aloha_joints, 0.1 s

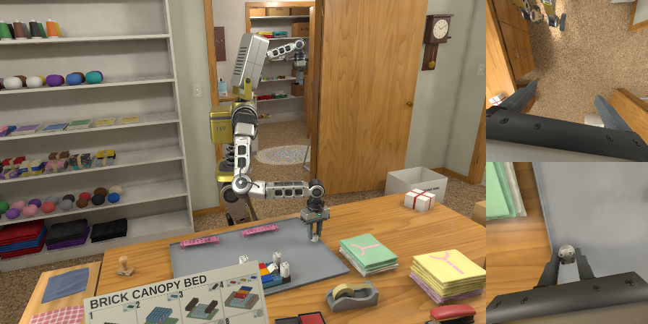R joints -11 44 15 94 -135 93 60, 315 -487 47, 0 0 -100, -92 -39 0, 30. L joints -14 138 35 80 136 -106 19, 386 337 567, 0 0 -100, 0 100 0, 110. Torso joints 469. Base. Camera 48 -1600 795, -1 94 -35, 100 -1 -4
[-0.251, 2.415, 0.606, 1.402, 2.368, -1.856, 0.328, 1.00, -0.184, 0.772, 0.267, 1.646, -2.354, 1.625, 1.039, 0.28, 0.469, 0.000, 0.000, 0.000]

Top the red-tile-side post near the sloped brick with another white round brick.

[-0.251, 2.414, 0.606, 1.403, 2.367, -1.856, 0.329, 1.00, -0.290, 0.802, 0.406, 1.705, -2.298, 1.666, 1.016, 0.19, 0.469, 0.000, 0.000, 0.000]
